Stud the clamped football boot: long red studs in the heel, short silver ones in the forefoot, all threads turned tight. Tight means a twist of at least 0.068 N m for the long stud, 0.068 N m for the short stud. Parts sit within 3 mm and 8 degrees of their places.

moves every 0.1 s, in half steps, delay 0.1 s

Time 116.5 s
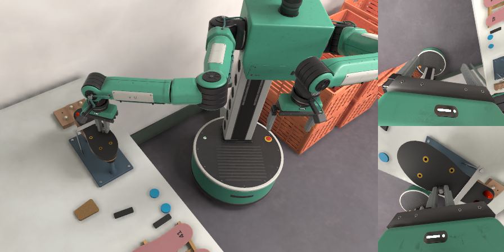C550 R441740439500600499404500527016e532674433 L591687407501600500400501497110e675644446

R502496503500586500500
R503496500500590500500
R501496502500582500500
R501498502500556500500
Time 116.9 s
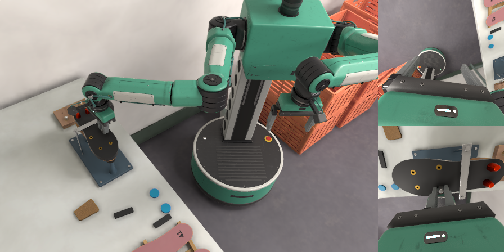C550 R441740439500600500437500577017e533676433 L591687407501600500400500497110e675644446

R502498503500532500500
R504498502500516500500
hold
hold
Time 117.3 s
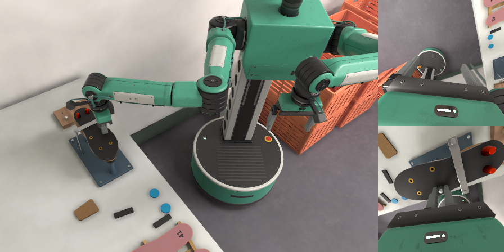C550 R441740439499600500455500590016e533677433 L591687407500600500400500497110e675644446

R501496502499500498511
R501494502
R502484503
R502472503500494500500
